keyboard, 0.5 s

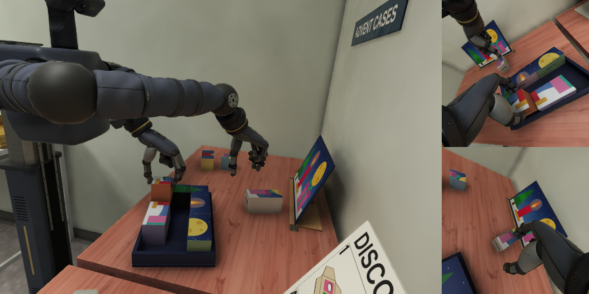R 86 273 674, 1 100 0, 81 -1 59, 67, tips 15 6 125, 23 88 125, 6 88 125, -10 40 66, -21 39 59. L -134 306 639, -1 100 -4, -100 -1 -7, 46, tips 15 -15 125, 24 -76 125, 6 -76 125, -10 -43 56, -22 -42 51. Base. Camera 418, 2 31 95, 100 -7 0

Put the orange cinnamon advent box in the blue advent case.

L> f29 s3 i2 x15
